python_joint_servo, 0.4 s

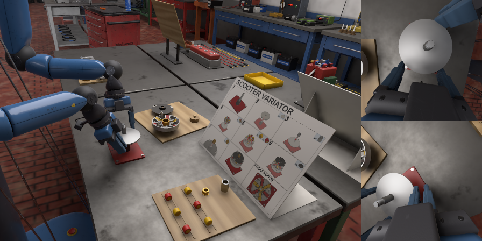R joints -40 -18 105 -13 -65 57, 355 -41 68, 42 10 -90, -19 -96 -19, 12. L joints -12 -13 102 19 -82 -69, 359 85 67, 6 -34 -94, -98 -18 1, 80. Torso joints 815. Base. Camera 355 -810 599, 23 84 -49, 97 -24 4
right.servo_j([-0.700, -0.318, 1.836, -0.218, -1.130, 0.988])
right.gripper.move(0.012)
left.servo_j([-0.205, -0.227, 1.785, 0.328, -1.433, -1.205])
left.gripper.move(0.080)
torso.move(0.815)
base.move(0.000, 0.000, 0.000)

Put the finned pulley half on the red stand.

right.servo_j([-0.702, -0.304, 1.764, -0.215, -1.057, 1.001])
right.gripper.move(0.014)
left.servo_j([-0.208, -0.216, 1.709, 0.345, -1.367, -1.229])
left.gripper.move(0.077)
